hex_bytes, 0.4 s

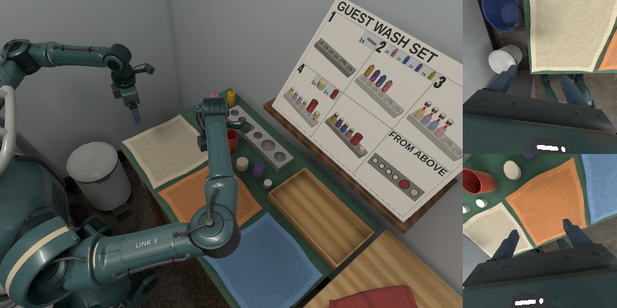R -22 756 525, 0 100 0, 40 0 -92, 89. L -301 773 734, 0 100 0, 40 0 -92, 89. Base. Camera 939, 3 81 59, 100 -4 0

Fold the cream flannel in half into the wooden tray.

7546BB90E8067FEB2845B8957E18E380180BB3945B800800800
